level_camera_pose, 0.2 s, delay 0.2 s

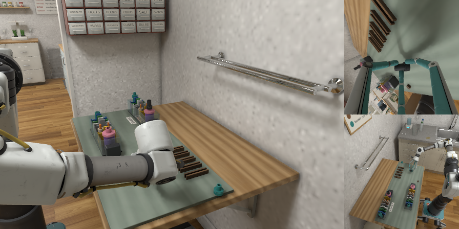R -71 493 731, -10 73 67, -75 39 -53, 25, tips 0 -17 198, 18 7 198, -18 10 199. Base. Camera 1332, 0 38 93, 100 0 0
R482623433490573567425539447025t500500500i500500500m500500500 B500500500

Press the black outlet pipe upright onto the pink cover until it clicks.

R485623436497559581444566449010t500502499i494499498m508495497
